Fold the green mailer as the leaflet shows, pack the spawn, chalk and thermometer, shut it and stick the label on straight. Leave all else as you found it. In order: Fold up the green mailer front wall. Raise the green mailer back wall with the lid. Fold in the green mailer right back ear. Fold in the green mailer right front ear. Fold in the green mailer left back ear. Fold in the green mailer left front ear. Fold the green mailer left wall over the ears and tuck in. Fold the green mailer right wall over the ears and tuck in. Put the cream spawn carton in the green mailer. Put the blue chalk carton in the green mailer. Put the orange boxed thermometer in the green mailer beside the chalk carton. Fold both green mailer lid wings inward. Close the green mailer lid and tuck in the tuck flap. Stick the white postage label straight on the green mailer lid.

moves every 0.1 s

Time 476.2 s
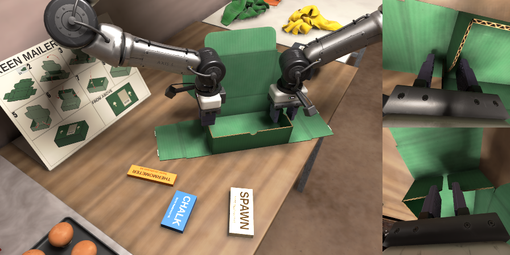C544 R511654418500600502482498598024e439572404 L569662429500600500402500482042e635567431

L498514500
hold
L501500500
L501500500500500500460
L500500500500500500460
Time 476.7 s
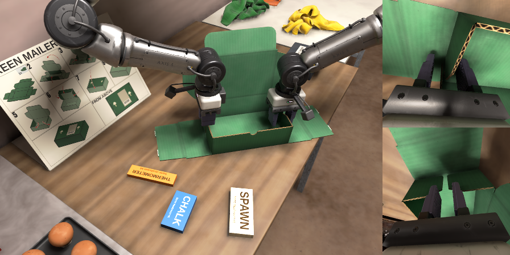C544 R511654418500600502482498598024e439572404 L568665429500600500402500483042e633569431

L500500500500500500460
L500501500500500500463
hold
L500500501
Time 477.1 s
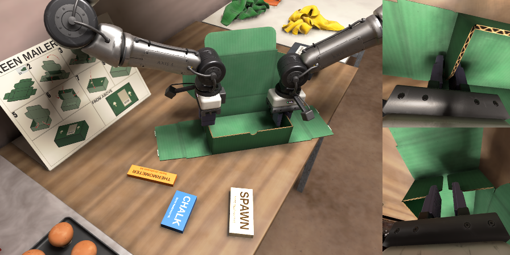C544 R511654418500600502482498598024e439572404 L568665428500600500402500483010e633569431

hold
hold
hold
hold
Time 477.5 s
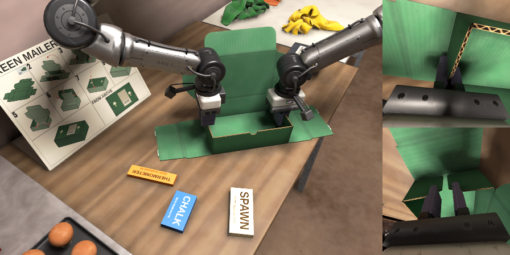C544 R511654418500600502482498598024e439572404 L568665428500600500402500483003e633569431

R498490500 L502502501
R495477499499498500476 L502504501
R487474497499487500500
R479480496499475500500
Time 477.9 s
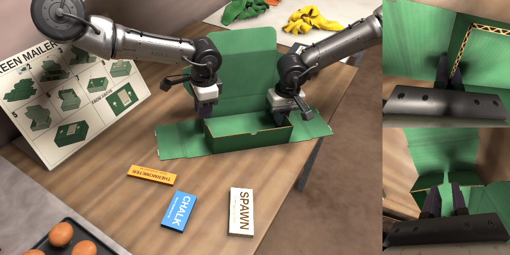C544 R507646418500600501469499595018e435568402 L568665429500600500402500483003e633569431

R474489495499467500500e484474488
R472498495500462500500
R471503495501460500500
R470506495501460500500
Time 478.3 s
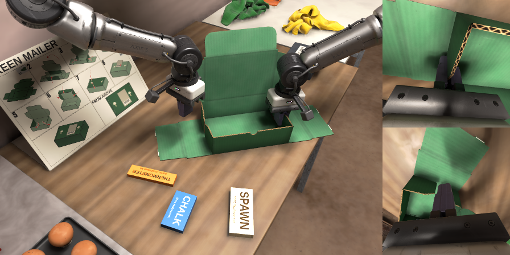C544 R494645415500600500422500563000e428557398 L568665429500600500402500483003e633569431

R466510494500460500500
R464515493500461500500
R462521494500462500500e485489506
R462524494500465500500e482497514
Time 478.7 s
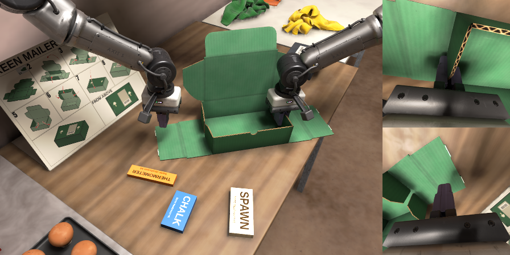C544 R481651413500600500401500516000e422550398 L568665429500600500402500483003e633569431

R466522495500471500500e487498511
R475517495500478500500e492498507
R487509497500488500500
R496503500500496500500
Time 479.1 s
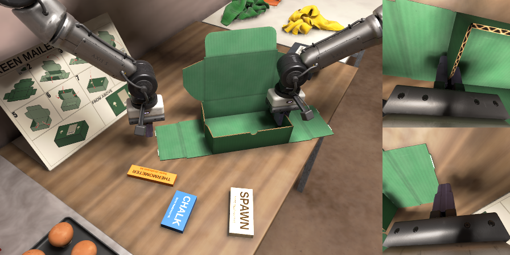C544 R469659411500600500402500482000e418550402 L568665429500600500402500483003e633569431

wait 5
R501500500
hold
R501500500
hold
hold
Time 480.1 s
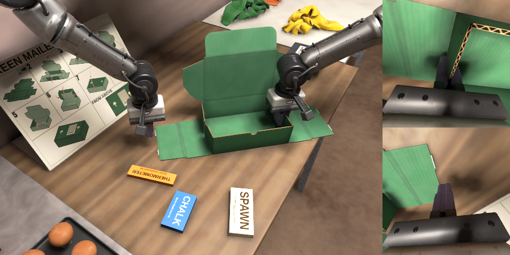C544 R470658411500600500402500482000e418550401 L568665429500600500402500483003e633569431

R500511501
R500523501
R501524501
R501519500
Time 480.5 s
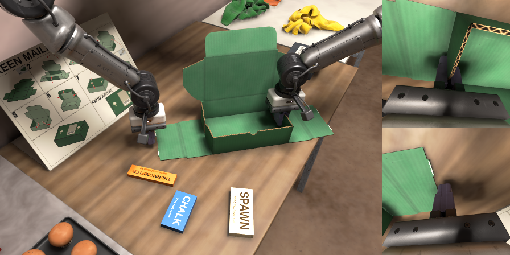C544 R470667411500600500402500482000e421554402 L568665429500600500402500483003e633569431

R500514500
R500510500
R503506500
R506502501
